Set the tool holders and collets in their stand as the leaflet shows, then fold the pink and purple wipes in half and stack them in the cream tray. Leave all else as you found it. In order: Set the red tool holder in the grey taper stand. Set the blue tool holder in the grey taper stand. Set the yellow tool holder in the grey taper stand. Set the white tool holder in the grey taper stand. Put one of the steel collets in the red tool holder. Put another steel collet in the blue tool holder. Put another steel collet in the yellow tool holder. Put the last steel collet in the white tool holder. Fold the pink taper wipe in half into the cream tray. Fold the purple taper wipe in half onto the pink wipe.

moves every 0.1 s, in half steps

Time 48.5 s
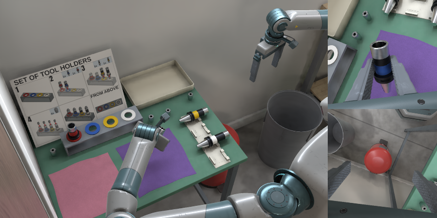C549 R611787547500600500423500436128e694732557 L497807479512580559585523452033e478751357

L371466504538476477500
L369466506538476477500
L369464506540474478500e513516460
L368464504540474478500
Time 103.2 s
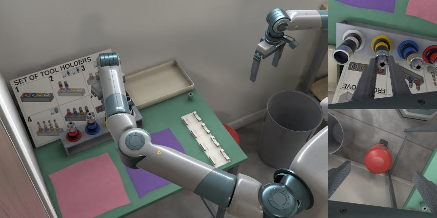C549 R611787547500600500423500436128e694732557 L451795507489599511431500427023e485741419

hold
hold
hold
L504484499
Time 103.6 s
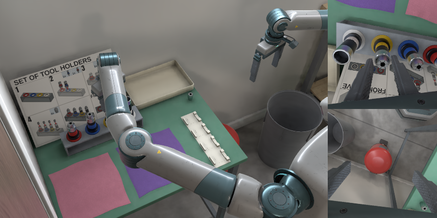C549 R611787547500600500423500436128e694732557 L451795507489599511431500427037e485741419

L510458499
L530446510501498502505
L566452527500494500500
L598470545500492500500
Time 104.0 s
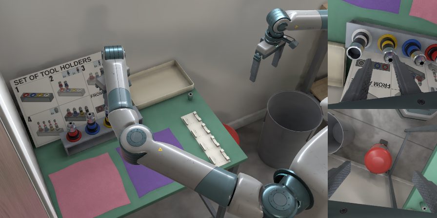C549 R611787547500600500423500436128e694732557 L457788510489599511433500426042e486737420

L614484554499492498500
L621494559499490498500
L622500560499490498500
L621510562499490498503
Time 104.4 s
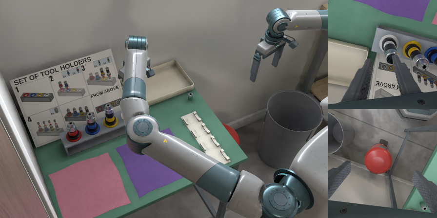C549 R611787547500600500423500436128e694732557 L477787520488599509437500422042e490736428

L618522561499490498500
L615536558500492497500
L612544558500492497500
L610550558500492497500
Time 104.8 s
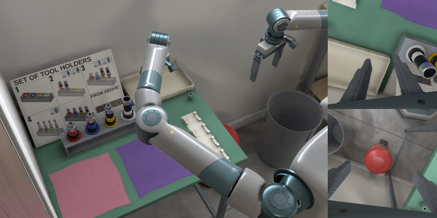C549 R611787548500600500423500436128e694732557 L496793530489599508441500419045e497738439

L610552558499490498500
L611554557499490498500
L611552557500490497500
L611552557500492497500
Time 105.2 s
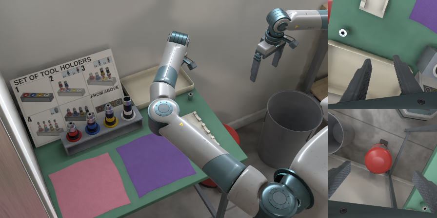C549 R611787548500600500423500436128e694732557 L514803540490599506446500416045e506742450

L610552558500492497500
L605554556500492500500
L603560553500492500500
L586566544502494499500
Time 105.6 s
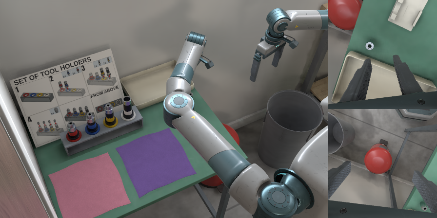C549 R611787548500600500423500436128e694732557 L532812550490599505450499414045e519747462

L559568528502496499500
L530558513
L511536504
hold
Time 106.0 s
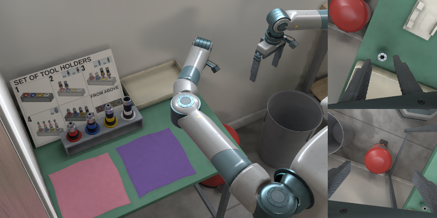C549 R611787547500600500423500436128e694732557 L537821553490599505451500413045e525753466

hold
hold
hold
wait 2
L499498496
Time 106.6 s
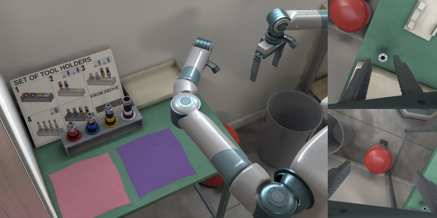C549 R611787548500600500423500436128e694732557 L537822553490599505451500413045e525753466

L498498494
hold
hold
hold
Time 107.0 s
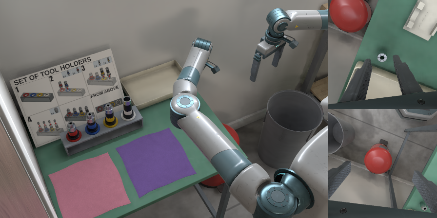C549 R611787548500600500423500436128e694732557 L537822553490599506451500413045e524753466

hold
L500514497500498500500
L500528497
L500542497
L500540497
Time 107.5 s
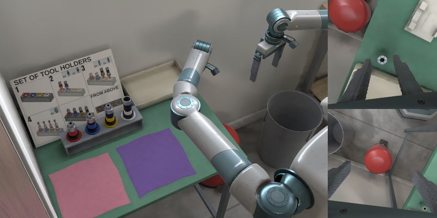C549 R611787548500600500423500436128e694732557 L537825553490599505451500413045e525755466

L500530497
hold
hold
hold
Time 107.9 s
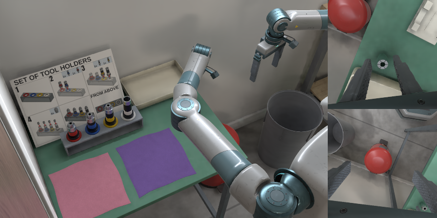C549 R611787548500600500423500436128e694732557 L537829553490599505451500413045e525758466

L500498497500500500460
L500498497500500500460
L500498497500500500475
hold
hold
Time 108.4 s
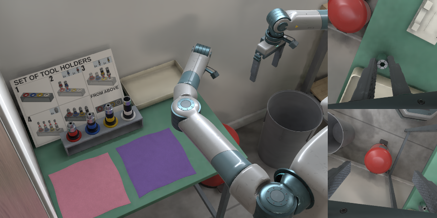C549 R611787548500600500423500436128e694732557 L537829553490599505451500413023e525758466

hold
L500466497
L496434495
L476406484502498499500
L452398470499496498500
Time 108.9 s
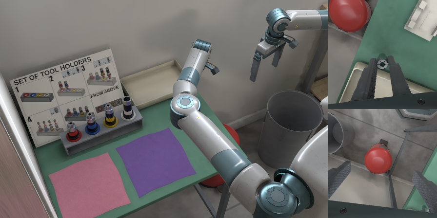C549 R611787548500600500423500436128e694732557 L536822553490599505452500412023e524753465

L424404453499494498500
L403414441499492498500
L392424435500492500500
L388426433500492500500
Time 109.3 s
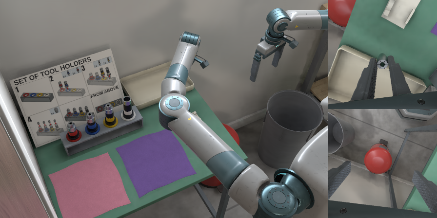C549 R611787547500600500423500436128e694732557 L522807545490599505455500411023e513745457

L385428433500492500500
L385428433500492500500
L385428433500492500500
L385428433500492500500
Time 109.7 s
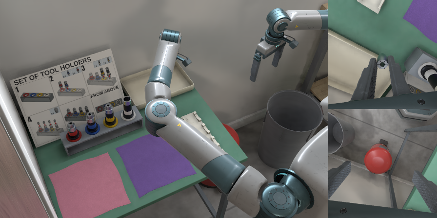C549 R611787548500600500423500436128e694732557 L503796535490599505459500409023e503739446

L387428432500492500500
L387432432500492500500
L383440430498490501500
L384454432498490501500
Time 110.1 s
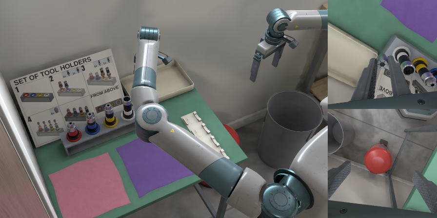C549 R611787547500600500423500436128e694732557 L484785524491599504463500407023e496733437

L402482443
L426508456500494500500
L458518473
hold
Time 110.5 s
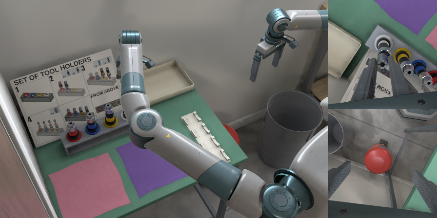C549 R611787547500600500423500436128e694732557 L470784516491599503467500406023e493733431

hold
hold
L502498496
hold
